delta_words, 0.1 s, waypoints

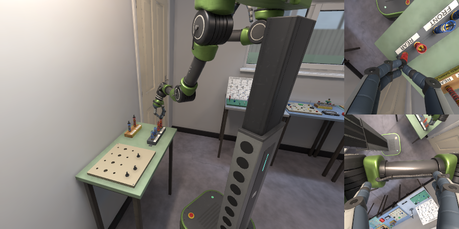R 401 -104 1110, 0 100 0, -63 0 78, 126, tips 0 -75 146, 12 74 147, -12 74 147. L -85 578 1172, 12 99 5, -88 13 -45, 0, tips 0 9 145, 12 -9 147, -12 -6 146. Base. Camera 1537, 1 43 90, 100 -2 0

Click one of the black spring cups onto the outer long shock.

R right 0 L left 1 down 8t500497498i500505498m500500500 B500500500
